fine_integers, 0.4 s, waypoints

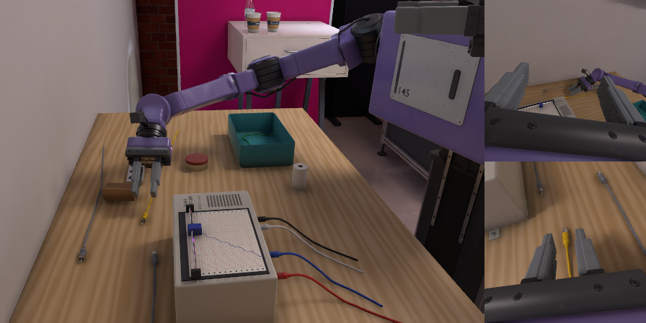R 686 -203 834, 35 75 -57, 91 -42 0, 28. L 429 197 1234, 71 -70 -7, -71 -71 -2, 94. Base. Camera 859 616 1297, -40 -81 -43, -90 43 3
68645,-20325,83396,-20357,-12949,-10625,2850,42911,19668,123356,18291,-7794,17214,9400,0,0,0

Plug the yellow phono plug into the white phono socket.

69599,-17623,79820,-20536,-12838,-10609,2850,42920,19672,123354,18289,-7794,17215,9400,-3,0,-2
